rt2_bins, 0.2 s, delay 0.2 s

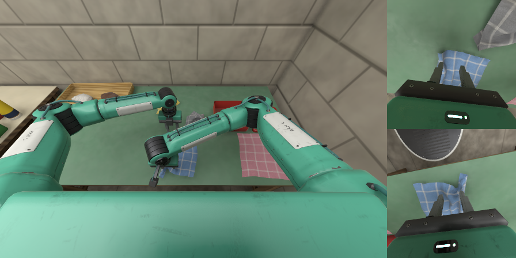R 334 118 74, 9 0 -100, 0 100 0, 41. L 543 117 75, -10 1 -99, 0 -100 -1, 41. Base. Head 0 54. Camera 129 1 661, 58 0 -81, 0 -100 0

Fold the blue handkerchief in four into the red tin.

0 128 128 128 128 128 128 160 128 128 128 128 128 128 159 128 128 128 128 128
